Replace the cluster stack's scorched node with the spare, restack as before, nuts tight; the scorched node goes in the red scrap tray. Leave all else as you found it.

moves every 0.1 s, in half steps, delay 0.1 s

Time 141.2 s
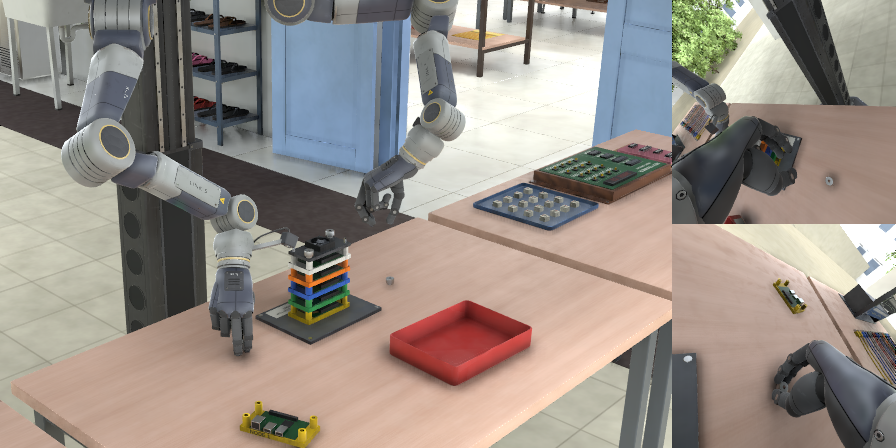C521 R459716652500600499506499400010t515532624i523553623m507560626r490543556l478542551e403624643 L523681721500600500600500498022t515472624i524435625m506435625r490460566l478461560e551586782

R497496500t500496500i500505501m500504500 L466474477500594500500
R497482503t500496500i500503500 L465474475500594500500
R497464500t500499500i500503500m500504500r500499502l500499501 L465474475500596500500
R497446491i501505501m500502500r500498504l500498504 L465478475501596499500
R496434482i501505501l501497504e485458476 L465480475500594497500
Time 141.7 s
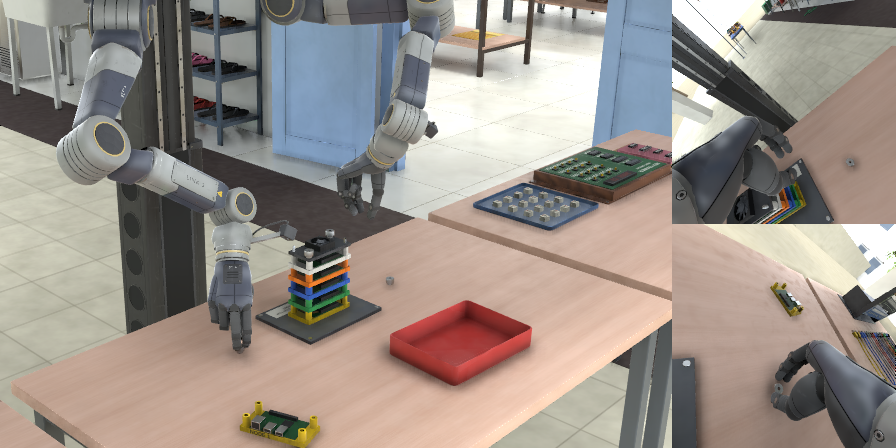C521 R459711651500600500506500400019t515528624i523559624m507565625r490542557l478541551e401622642 L514674714500600500561500420022t515472624i524435625m506435625r490460566l478461560e546583754

R492432466i501504501r500499506l501499505e479448473 L465484475499594499500
R489432452e471442476 L462488475500594500500
R489432446i500502501l500500503e465440478 L462492475501596499500
R489436449r500500502e466442483 L464496474500594500500
R491446456r500500502l500500502 L465504475500584500500
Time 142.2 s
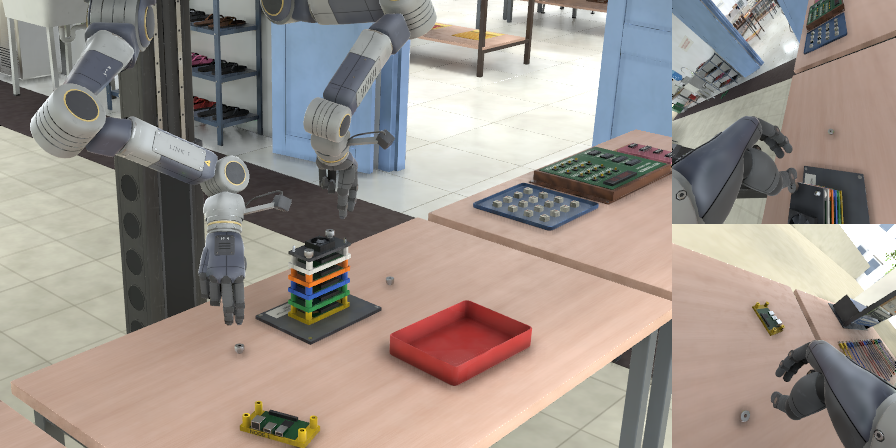C521 R457695641500600500506500400022t515528624i524565625m507566626r490541563l479539557e394608635 L505671707500600500483500401022t515472624i524435625m506435625r490460566l478461560e533578732

R493456465 L469512480500572500500
R496468476r500500501 L479526487500554500500
R497478486 L487538493500534500500
R500488494 L494536497500516500500
L499528501
